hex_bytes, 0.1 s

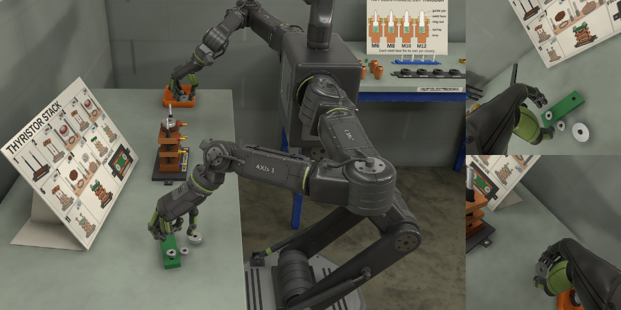R -153 634 1447, 0 100 7, -100 0 -3, 25, tips 16 26 124, 21 67 126, 4 65 125, -12 59 122, -27 61 110. L -115 686 810, 0 100 0, 98 0 22, 46, tips 15 -16 124, 23 -77 125, 6 -77 125, -10 -40 66, -22 -39 60. Base. Camera 755, 1 51 86, 100 -2 0

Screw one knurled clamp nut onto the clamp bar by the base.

7F17FB6DE800800800E4780080080080080080080080080080080080080080080080080080080080080085C800800800800800800800800800800800800800800800800800800
